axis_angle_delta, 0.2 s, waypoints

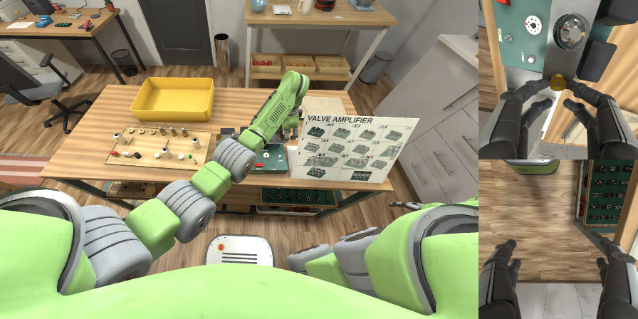R 217 -594 868, 0 0 -100, 100 3 0, 126, tips 18 -74 147, 18 74 147, -18 74 147, -18 -74 147. L 578 -193 913, 4 -16 -99, 97 23 1, 25, tips 18 19 147, 18 -21 148, -18 -17 147, -18 17 147. Base. Camera 101 0 1476, 52 2 -86, 4 -100 0

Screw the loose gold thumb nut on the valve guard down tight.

right position: 0.0 0.0 0.0; index: 0.0 0.0 0.0; middle: 0.0 0.0 0.0; ring: 0.0 0.0 0.0
left position: -0.4 -0.1 -0.1; rotation: -0.03 0.01 -1.00 11.7; gripper: 0.7; thumb: 0.0 -2.8 -1.4; index: 0.0 4.1 -2.2; middle: 0.0 3.4 -1.9; ring: 0.0 -3.4 -1.9
base: 0.0 0.0 0.0
